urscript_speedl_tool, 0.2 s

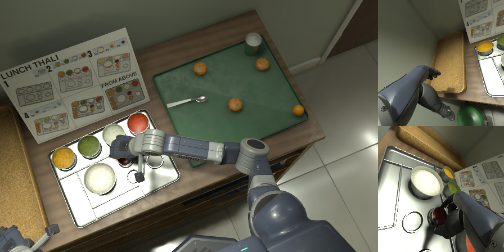R -219 1343 370, -1 100 4, -99 -1 14, 27, tips 15 17 124, 15 74 125, 6 45 62, -10 43 56, -22 41 51. L -446 1170 82, 0 100 0, 80 0 -60, 96, tips 15 12 123, 21 -106 124, 4 -106 125, -13 -107 122, -28 -104 102. Base. Camera 1369, 0 94 34, 100 0 0

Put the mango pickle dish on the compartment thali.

speedl(in_tool([-0.001, -0.001, 0.003, 0.00, 0.00, 0.00]), a=5) # right
rq_move(174) # right
set_thumb([0.000, -0.043, 0.003]) # right
set_index([-0.003, 0.047, 0.004]) # right
set_middle([0.000, 0.000, 0.000]) # right
set_ring([0.000, 0.000, 0.000]) # right
set_little([0.000, 0.000, 0.000]) # right
speedl(in_tool([0.000, 0.000, 0.000, 0.00, 0.00, 0.00]), a=5) # left
rq_move(0) # left
set_thumb([0.000, 0.000, 0.000]) # left
set_index([0.000, 0.000, 0.000]) # left
set_middle([0.000, 0.000, 0.000]) # left
set_ring([0.000, 0.000, 0.000]) # left
set_little([0.000, 0.000, 0.000]) # left
set_base([0.000, 0.000, 0.00])
